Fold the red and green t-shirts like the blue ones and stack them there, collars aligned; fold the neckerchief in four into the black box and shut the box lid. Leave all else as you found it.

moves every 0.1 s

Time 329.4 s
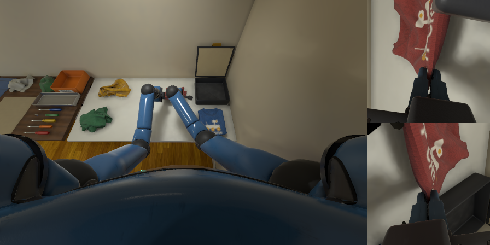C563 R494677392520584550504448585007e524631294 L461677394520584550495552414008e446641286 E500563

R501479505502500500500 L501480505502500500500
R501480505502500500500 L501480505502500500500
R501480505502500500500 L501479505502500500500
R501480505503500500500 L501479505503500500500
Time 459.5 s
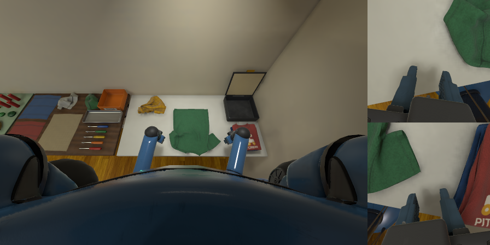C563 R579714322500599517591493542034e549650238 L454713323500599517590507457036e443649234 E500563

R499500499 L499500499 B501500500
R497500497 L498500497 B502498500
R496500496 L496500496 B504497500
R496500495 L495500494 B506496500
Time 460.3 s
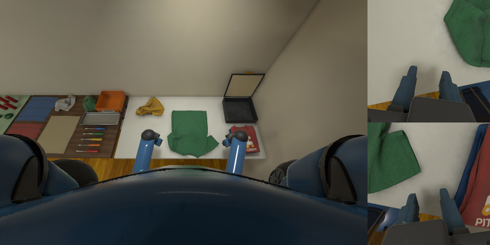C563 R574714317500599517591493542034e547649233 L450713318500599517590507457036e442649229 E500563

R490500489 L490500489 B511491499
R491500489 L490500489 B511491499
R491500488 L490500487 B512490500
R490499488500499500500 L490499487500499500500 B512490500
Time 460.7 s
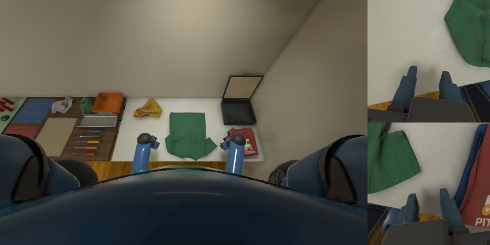C563 R570714312500599517590493542034e546648227 L446713313500599517590507457036e443648223 E500563

R490500488 L491500488 B512490499
R491500489 L491500489 B512491499
R491500490 L491500489 B512491499
R491500491 L491500490 B510492500
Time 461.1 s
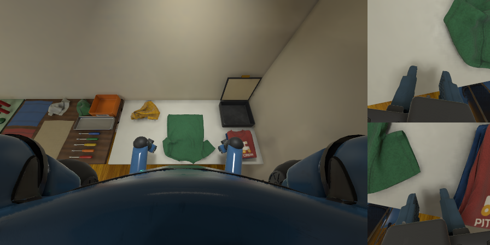C563 R566714308500599517590493543034e545647221 L442713308500599517590507458036e446646219 E500563

R492500491 L492500490 B509493500
R493500491 L493500491 B508494500
R494500492 L494499493 B507495499
R496499495 L496500494 B505496499
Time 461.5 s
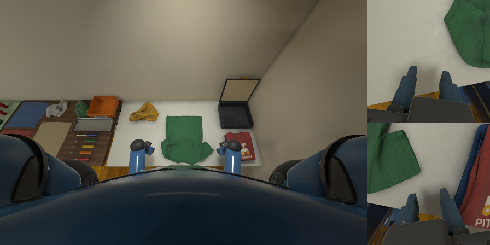C563 R563714304500599517590493543034e545645217 L439713304500599517590507458036e448645215 E500563

R497499497 L497500496 B504497500
hold
R499500499
hold
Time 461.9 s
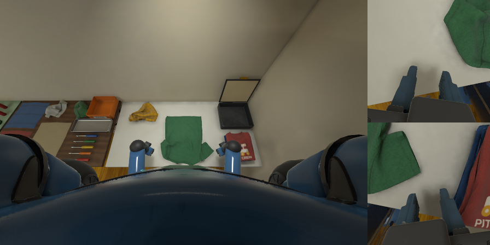C563 R562714303500599517590493543034e546645216 L438713303500599517590507458036e448645215 E500563

L499500499
hold
hold
hold
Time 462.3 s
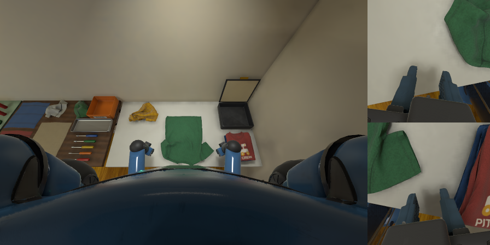C563 R562714303500599517590493543034e546645216 L438713303500599517590507458036e449645215 E500563

hold
R500499500 L500499500
Re500504499 Le500504499
Re500508499 Le500508499
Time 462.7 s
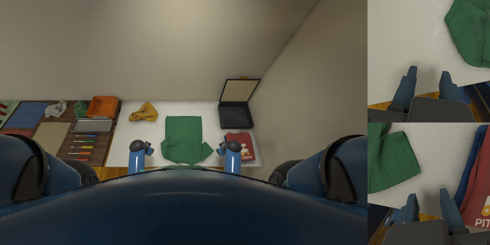C563 R562712303500599517590493543034e546644216 L438712303500599517590507458036e449644215 E500563

Re500510499 Le500510499
R500499500e500511499 L500499500e500511499
Re500513499 Le500513499
Re500515499 Le500515499
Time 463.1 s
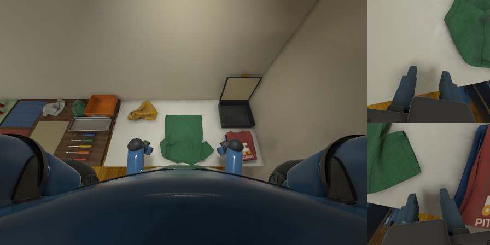C563 R562707303500599517590493543034e546644215 L438707303500599517590507458036e449644214 E500563

Re500517500 Le500517500
R500499500e500518500 Le500518500
Re500519501 Le500519501
Re500520501 Le500520501
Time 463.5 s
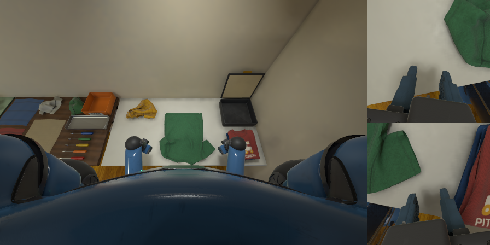C563 R562699303500599517590493543034e546643215 L438698303500599517590507458036e449643214 E500563

Re500521502 Le500521502
Re501521503 Le500521503
Re501521503 Le500521503
Re501521504 Le499521504
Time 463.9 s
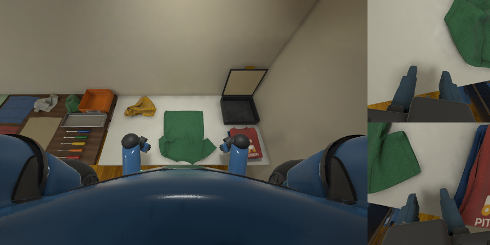C563 R562690303500599517590493543034e546644216 L438689303500599517590507458036e449644215 E500563

Re501521504 Le499522505
Re501522505 Le499522506
Re501522506 Le499522506
Re502522507 Le499522507
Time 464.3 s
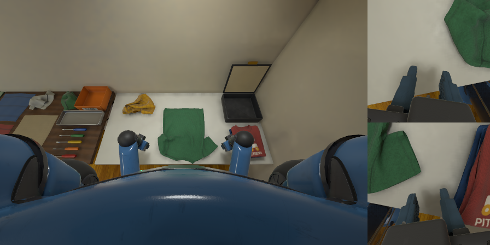C563 R562681303500599517590493543034e546645218 L438681303500599517590507458036e448644217 E500563

R500501500e502522508 Le499523508
Re502521507 Le499521508
Re501517507 Le499517507
Re501513506 L500501500e499513505
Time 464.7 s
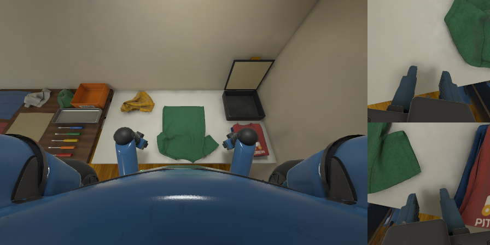C563 R562673303500599517590493543034e547646221 L438673303500599517590507458036e448646220 E500563

Le499510504
R500501500
hold
Re500503501 Le500503501
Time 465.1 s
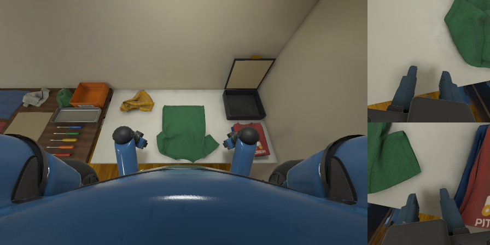C563 R562672303500599517590493543034e547647222 L438671303500599517590507458036e448647221 E500563

hold
hold
hold
hold
R497500503 L501501501500501500500
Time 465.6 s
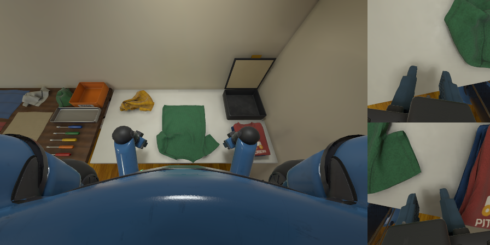C563 R562671303500599517590493543034e547647223 L438671303500599517590507458036e448647222 E500563

R492500507501502501500 L502501503
R486501514502503502500 L504502506501502499500
R480502520503504502500 L506503508501504498500
R474502525503505503500 L508503511501505497500
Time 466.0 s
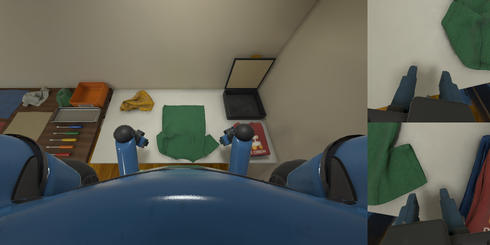C563 R556672309499598520592494539034e550648226 L440672306502598518589506455036e447647223 E500563

R469502529504505503500 L510504513502505497500
R465502533505506504500 L511505514502506497500
R464502534505506504500 L511505514502507497500
R469502529504505503500 L509504512502506498500
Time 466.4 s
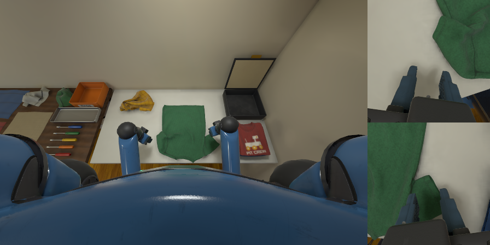C563 R542673323496596526595496530034e554650236 L445674312508598520584504447036e446648227 E500563

R475502523503504503500 L507504509501504498500
R478502519503504503500 L506503508501503498500
R479501519503504502500 L506503508501504498500
R479501519502503502500 L506503507501504498500
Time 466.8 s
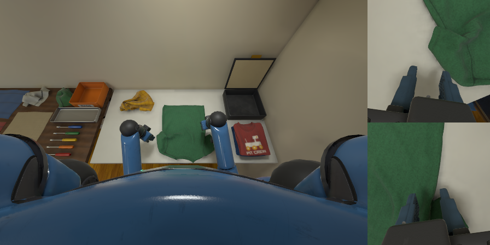C563 R531674333495595530597498523034e553650244 L448675316512597521581502442036e446649230 E500563

R479501519502503502500 L506503507501503498500
R479502518503503501500 L506503508501503498500
R478502519503503501500 L507503509501504499497
R471502524503504502500 L508505511502504498500
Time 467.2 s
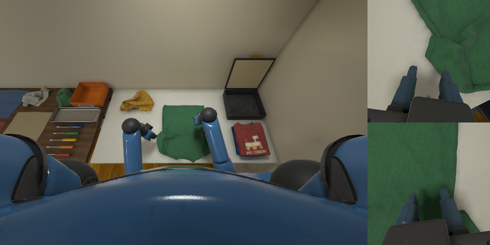C563 R522674341495594534598499519034e550650252 L450677319516596521578501437036e445649232 E500563

R465503528503505502500 L509506512502505497500
R468503525503504501500 L508505510501504498500
R474503519503502500500 L506504507501503499500
R478502515502502500500 L505503505
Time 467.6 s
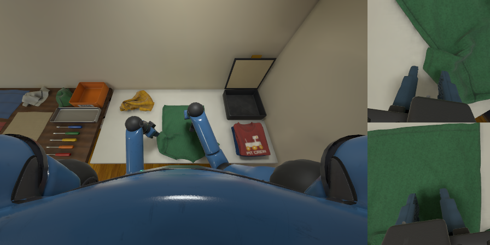C563 R508676351496592538599499513034e545648262 L454679324520596522574500433033e445650235 E500563

R478502515502502501500 L504502504500502499500
R477503516502502501500 L503502504
R475504517502502501500 L503503504
R474503517502502500500 L503503503501501499500
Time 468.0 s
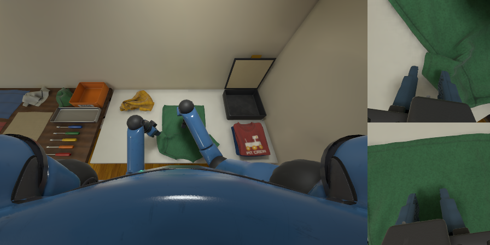C563 R497677359496591541600500509034e539646269 L455681326521595522573500431033e445650237 E500563

R474503517502502500500 L502503503
R474504517502502501500 L501503502
R475504516502502500500 L502502501
R475504516502502500500 L502503501
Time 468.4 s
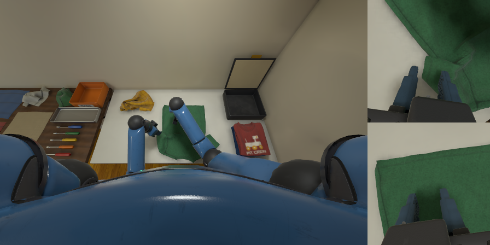C563 R486679366498590543600499506034e531642276 L456682327522595522572500431033e445650237 E500563

R473505516502502501500 L502503501
R467506520502503501500 L502504502
R462508523502503500500 L502506503
R466508520502502500500 L502507503
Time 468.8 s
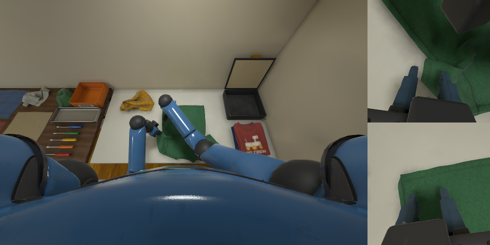C563 R472683375500589546600499501034e521635286 L457684328522595522572500431033e444650238 E500563

R473508515 L502507502
R482508510 L502507501
R487508506 L502506501
R490509505 L502505501
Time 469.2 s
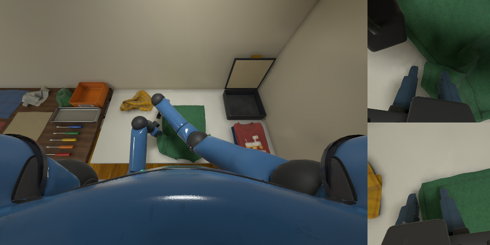C563 R462687380500589547600500501034e514628292 L458687328522595522572500431033e444650238 E500563

R492508504 L502504501
R495507503 L501503501
R497504502 L500502500
R499502500 L500501500
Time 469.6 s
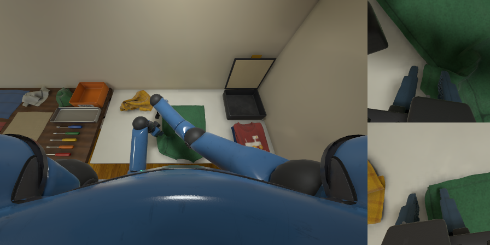C563 R460690382500588547600500501034e511625294 L459689329522595522572500431033e445650238 E500563

hold
hold
hold
R500502500 L500502500
R500504500 L501505500
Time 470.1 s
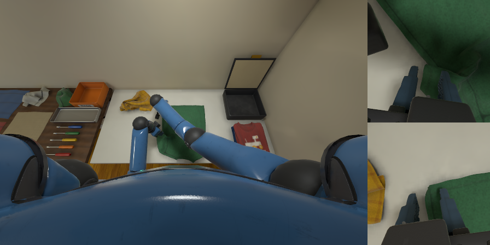C563 R460690382500588547600500501034e511624294 L458689329522595522572500431033e444650238 E500563

R500506500 L501507500
R500508500 L501509500
R500508500 L501511500
R500508500 L500510500
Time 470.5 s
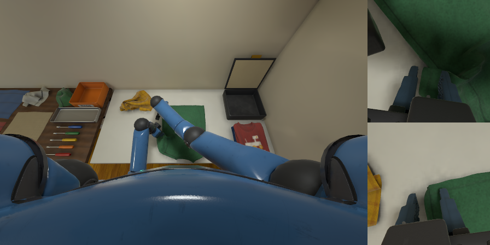C563 R460694382500588547600500501034e510624295 L459693329522595522572500431033e444650237 E500563

R500507500 L500508501
R500505500 L501506500
hold
R501501499 L500501500
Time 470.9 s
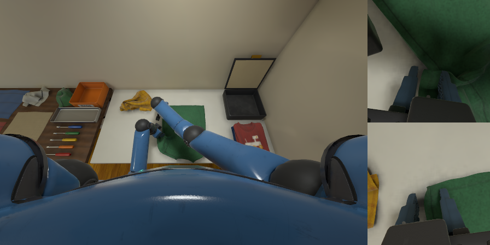C563 R459695382500588547600500501035e510623296 L459696329522595522572500431033e444650237 E500563

R501502500500500500495 L500501500500500500495
R500501500
hold
hold
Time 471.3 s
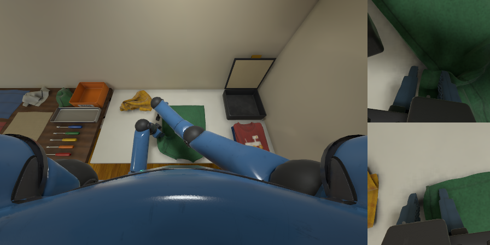C563 R460696382500588547600500501030e510623296 L459696329522595522572500431031e444650237 E500563

hold
hold
R500501500500500500494 L500501501500500501493
hold
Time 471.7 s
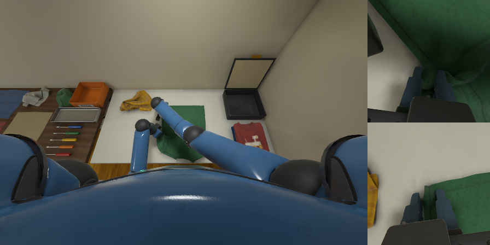C563 R460695382500588547600500501024e510623296 L459696329522595522572500431021e444650237 E500563

hold
L499501500
R500501500500500500493 L499501500500500500494
hold
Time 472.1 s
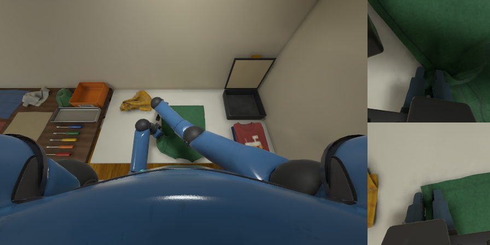C563 R460695382500588547600500501017e510623296 L459696329522595522572500431016e444650237 E500563

hold
hold
R500501500500500500494 L500501501500500500495
hold
hold
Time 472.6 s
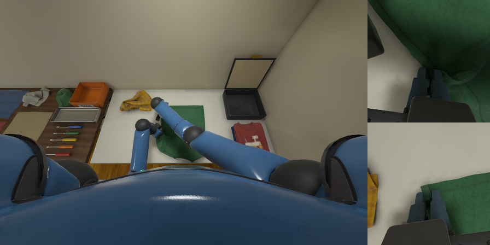C563 R460695382500588547600500501011e510623296 L459696329522595522572499431011e444650237 E500563

R500501500500500500496 L499501500500500500496
hold
R500501500499500500503 L500501500500500500503
hold
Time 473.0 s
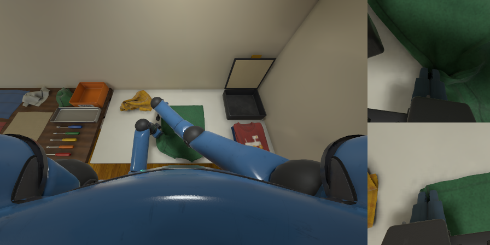C563 R460695382500588547600500501005e510623296 L459696329522595522572499431005e444650237 E500563

hold
hold
R500501500500500500495 L500501500500500501495
hold
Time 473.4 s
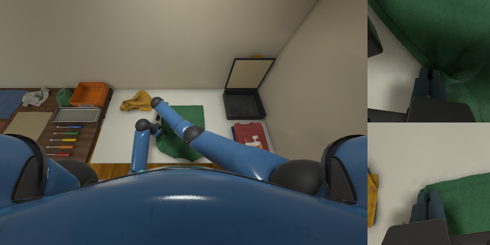C563 R460695382500588547600500501006e510623296 L459696329521595522572500431006e444650237 E500563

hold
hold
hold
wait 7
L498497499
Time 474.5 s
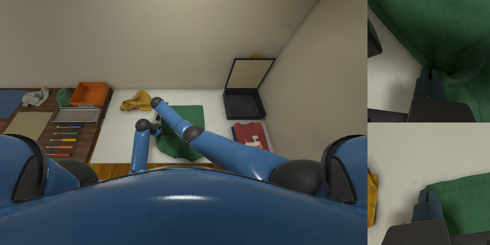C563 R460695382500588547600499501002e510623296 L459696329521595522572500431003e444650237 E500563

L496492497500499500500
R500500500 L495487495
R500499500 L494483494500499500500
R500498500 L493483493500498500500
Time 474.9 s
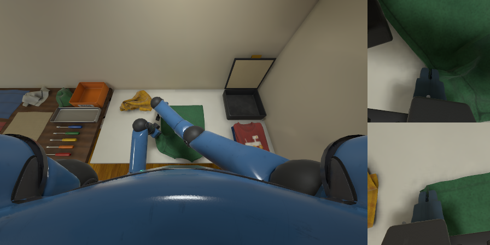C563 R460695382500588547600499501002e510623296 L457690327521595522573500432003e444650236 E500563

R501498500 L493485493500497500500
R501498500 L494488493500497500500
R501498500 L495491493500497500500
R501497500 L495492494500496500500
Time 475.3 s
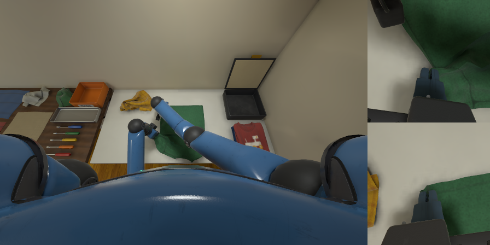C563 R460694382500588547600499501002e510623295 L454685324520595523576500435003e445649233 E500563

R501497500 L495492493500495500500
R500497500 L495493493500495500500
R500497500 L495494494500495500500
L495494495500495500500
